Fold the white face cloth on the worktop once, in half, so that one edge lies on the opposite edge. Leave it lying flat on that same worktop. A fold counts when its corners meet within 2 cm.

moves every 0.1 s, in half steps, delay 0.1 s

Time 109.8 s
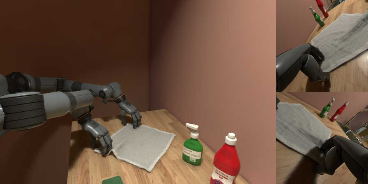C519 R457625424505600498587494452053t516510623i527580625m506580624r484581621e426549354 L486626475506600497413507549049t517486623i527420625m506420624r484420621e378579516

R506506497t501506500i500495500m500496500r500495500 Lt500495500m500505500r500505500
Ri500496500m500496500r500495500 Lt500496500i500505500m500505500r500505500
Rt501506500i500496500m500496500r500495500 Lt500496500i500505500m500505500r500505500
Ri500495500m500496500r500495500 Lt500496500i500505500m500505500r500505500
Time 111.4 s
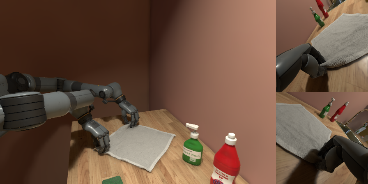C519 R457625424506600498587494452021t516521624i524558625m506559625r487555621e426549354 L487626475506600496413507549008t517468624i524444625m506444625r487445621e378579516

Rt501510499i499494499m500495500r501494500 Lt500493499i499508498m500507499r500505499
Rt501510499i499493499m500495500 Lt500492499m500507499
Rt500509499m500495500 Lt501489497i499508498m500505498
Rt500508499m500495500 Lt503472489i499517493m500509495r500501500
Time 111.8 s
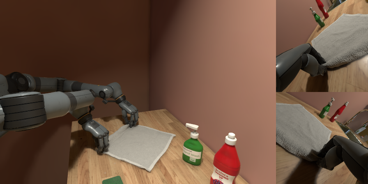C519 R458625424506600497587494451006t517530624i524551625m506552625r487548622e426549354 L487626475507600496413508549003t516467625i524448625m506447626r487452621e378579516

Rt500507499 Lt506458479i498526487m500514491
R500506498498500500500t502520494i499490496m500495497 Lt507456476i498528485m500515491
Rt504535485i498481491m500491494
Rt506545476i498474486m500488492
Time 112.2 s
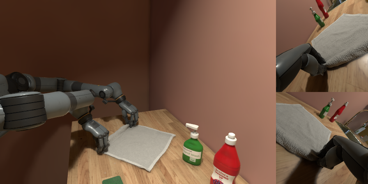C519 R458625424506600497587493451002t517532624i524550625m506549625r487547621e426549354 L487626475507600496413508549000t517465624i524448625m506448626r487452621e378580516

R500506500
hold
R500504500m500487493 L500504502
R500494500 L500494502
R502482498 L502484500
R504468496 L504468498
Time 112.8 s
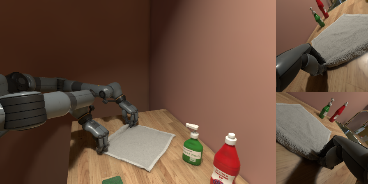C519 R458625424506600497587493451000t516534624i524550625m506550624r487547621e426548355 L487626475506600496413507549000t517464624i524448625m506448626r487452621e378579516

R507458495 L507456495
R509452493 L507450493
R513452491 L511450493
R513456493 L513456493
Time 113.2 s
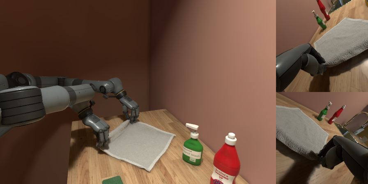C519 R459617423506600497587493451000t516534623i524550625m506550624r487547621e426544352 L488618474506600496413507549000t517464624i524448625m506448626r487452621e380577517

R511466493 L513466493
R506480497 L507480495
L502492498
R500500500
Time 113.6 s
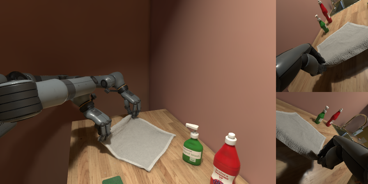C519 R461609421506600497587493451000t516534623i524550625m506550624r487547621e426540350 L491611473506600496413507549000t517464624i524448625m506448625r487452621e383575516

hold
hold
R507494495 L506494497
R515488492 L513488491
R524482487 L524482487
